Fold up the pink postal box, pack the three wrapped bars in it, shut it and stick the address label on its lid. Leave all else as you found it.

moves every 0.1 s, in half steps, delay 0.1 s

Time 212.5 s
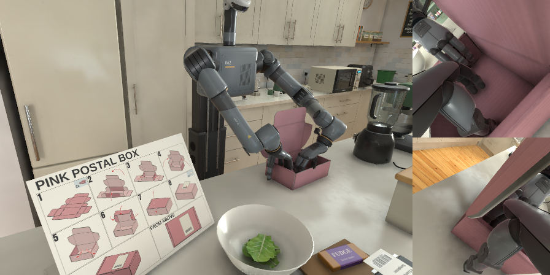C520 R575628487500600500580500560049t517505625i526570624m506570624r486567621e495520475 L611630501500600499594500535061t517493623i527415625m506415624r484415621e632568592

R499506496500500500500t500505500i500494499m500497499
Rt500505500i499493499m500497499r500498499
Rt500506500i499493499m500497499r500498499
Rt500506500i499492499m500496500r500498499
Rt500506499i499491498m500495499
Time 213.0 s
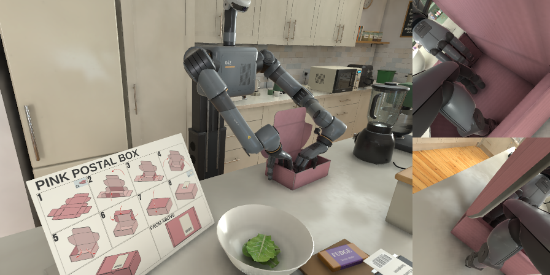C520 R575628487500600500580500560039t518513625i525568624m506568624r486566620e495520475 L611630501500600499594501535061t517492623i527415625m506415624r484415621e632568592

Rt500510498i499487498m500492499
Rt500517496i498478496m500484498
Rt500515496m500484498
Rt500511497i498480495r500499500
Rt501510498
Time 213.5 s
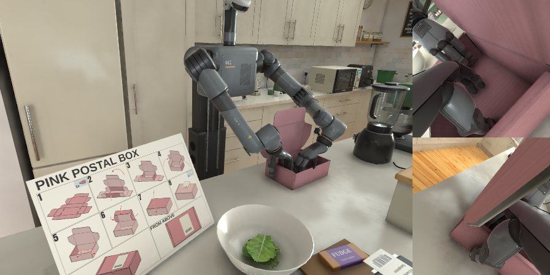C520 R576628488500600500580499560021t517523623i525560625m506560625r486564620e495520475 L611630501500600499594500535059t517490623i527414625m506415624r484415621e632568592

Rt501513497r500499500
Rt501514496r500499500
Rt502515496i499484494m500490496r500499500
Rt502515496i499484494r500499500
Rt502515496i499484494r500498500
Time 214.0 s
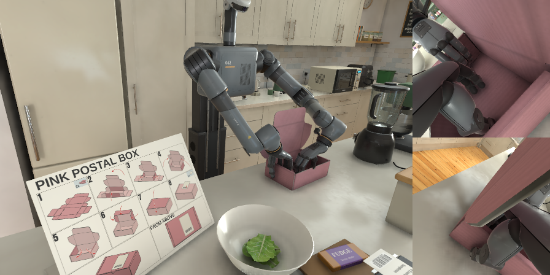C520 R575628487500600500580499560016t517525622i524558625m506557625r486563620e495520475 L611630501500600499594500535059t517490623i527415625m506415624r484415621e632568592

R494508492t502516496i499484494m500491496
R493508490t502517495r500498500
R493508490t502517495i499484493r500498500
R493508490t502517495m500492496
R493508490t503517495i499484493r500498500
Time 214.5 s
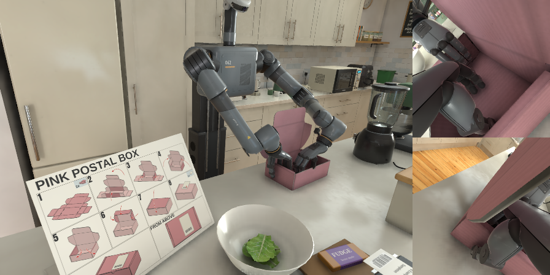C520 R574628487500600500580500560008t517529621i524554623m506554623r486560620e494520475 L611630501500600499594500535059t517490623i527415625m506415624r484415621e632568592

R493508490t503523493i498477493m500485496r500498499
Rt503521493r500497499
Rt503522492i498477491m500485496
Rt504524491i498477489m500486494
Rt504526489
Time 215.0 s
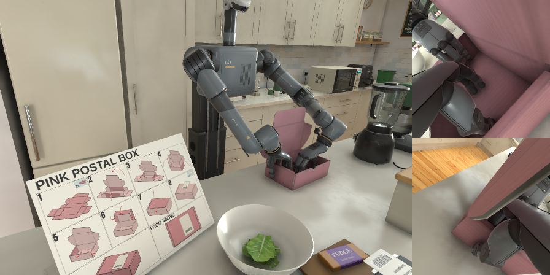C520 R574628487500600500580500560003t517530622i524550625m506550625r487557619e494520475 L611630501500600499594500535059t517490623i527415625m506415624r484415621e632568592

Rt504528489i498478489m500487493r500499500
Rt504529488i498477489
hold
hold
R502502496500500500500
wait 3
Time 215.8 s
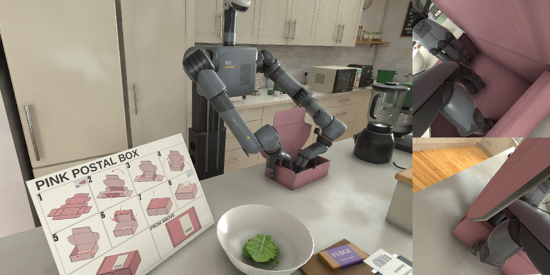C520 R574628487501600500580499560003t517530622i524550625m506549625r487556619e494520475 L611630501500600499594500535059t517491623i527415625m506415624r484415621e632568592

hold
R500502497
hold
Rm500487492r500499500
hold
Rt502518494i499486494m500492495
Rt500503499i500498499m500499499r500501500
Rt500499500i500501500m500501500r500502500
Rt500499500i500501500m500501500r500503500
Rt500498500i500501500m500502500r500503500
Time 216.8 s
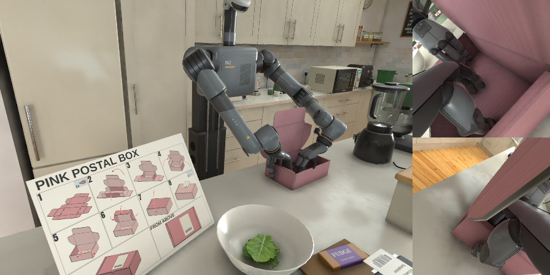C520 R574628487501600500580500560007t517528622i524552625m506551626r487557619e494520475 L611630501500600499594500535059t517491623i527415625m506415624r484415621e632568592

R503502498t500498500i500501500m500502500r500503500
Rt500493500i501509499m500510500r499508501
Rt500491501i502519499m500514499r499512501
Rt500494501i502518499m500513499r499510501
Rt500499501i501510500m500509499r500505501
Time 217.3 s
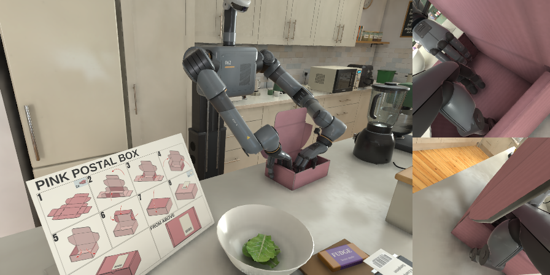C520 R574628487500600500580500560029t517520623i525568624m506564625r485569620e494520475 L611630501500600499594500535059t517491623i527415625m506415624r484415621e632568592

Rt500503501i500501500m500504500r500500501
Rt500504500
Rt500504500i500498500
Rt500503500
R500490497
R495462494
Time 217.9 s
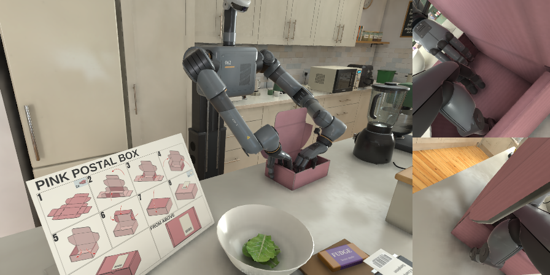C520 R574628487500600500580500560027t517525623i525568624m506568625r485569621e494519475 L611630501500600499594500535059t517491623i527415625m506415624r484415621e632567592

R494436492
R495424494501498502500
R496434491499498506500
R493468475491500514500
R494498469488500517500
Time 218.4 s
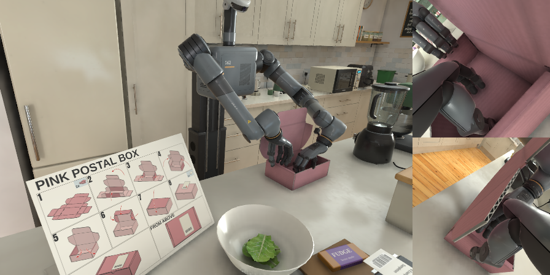C520 R572611484498600498580503560026t517525623i525568624m506568625r485569621e492504477 L611630501500600499594500535059t517491623i527415625m506415624r484415621e632568592

R499516478e516502501
R501520492e502520496
R497518492e498514497
Ri500501501e502508499
hold
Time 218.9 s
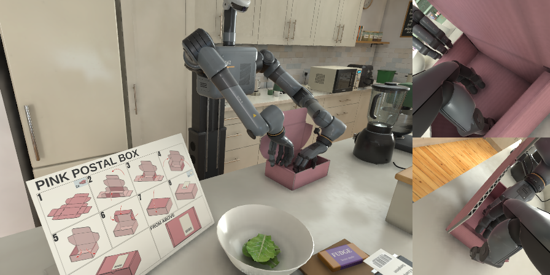C520 R572612482493600494579509560026t517525623i525568624m506568624r485569621e494505477 L611630501500600499594500535059t517491623i527415625m506415624r484415621e632568592

Ri500501501
hold
hold
R500480487t500495500i501506501m500505501r500504500e491488502 L508500497t500497500i500503500m500504500r500505500
R499444478t500490500i501513500m500513501r499510500e476472505 L511484492t501486500i499510500m500507500
R498428464502504499500t500485500i502516500m500517500r499513500e465470507 L515476481500496503500t502473496i499517498m500511498
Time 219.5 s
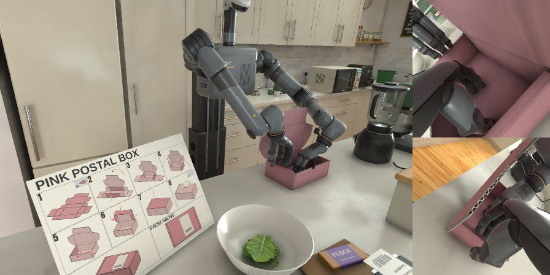C520 R572609480492600494579510560031t517523624i526571625m506571625r485570621e491502477 L612630500500600500594500535056t517490623i527417625m506417624r484417621e632567592

R491432452504506495500t500482500i502517499m500517499r499514500e457490503 L518480474498494501500t503467493i498520497m500512498
R486438445505506494500t500481500i502516500m500516500r498517500e458500501 L520486470t499507500i500496500m500498500
R489464463t500481500i501514500m500516500r498520500 L513494478
R496492485502502499500t500482498i501515499m500517500r498517500 Lt498523504
Rt500488498m500513499r499514499
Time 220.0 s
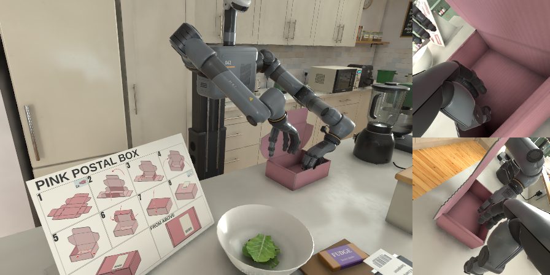C520 R569594469496600497582505557084t517496624i528596625m506597625r483596622e483500478 L615626494499600499593501537042t517480623i526423624m506421624r484420621e632565587

Ri501507498
Ri500504499
Rm500501500
Ri500501500
R499496496 L500500497
